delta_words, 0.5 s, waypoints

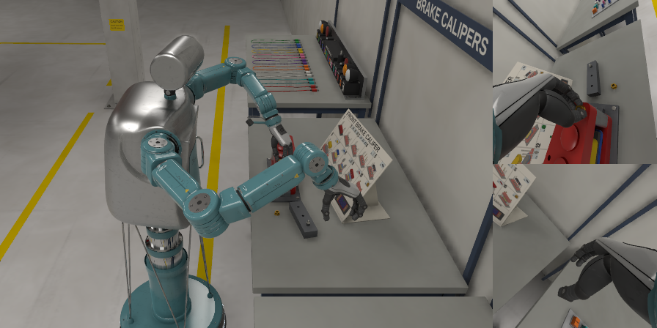R 261 756 957, 0 100 0, 99 0 16, 59, tips 15 10 125, 24 84 125, 6 84 125. L 142 909 1495, -1 100 1, -70 -1 71, 9, tips 20 -35 123, 23 -59 124, 6 -60 124. Base. Camera 1074, 1 53 85, 100 -1 0

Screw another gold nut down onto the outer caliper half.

R near 1 close 1t500501500i500500500m500500500 L right 2 up 1 near 1 tipnear 1 cw 14 close 9t493478491i498511496m500511496 B500500500
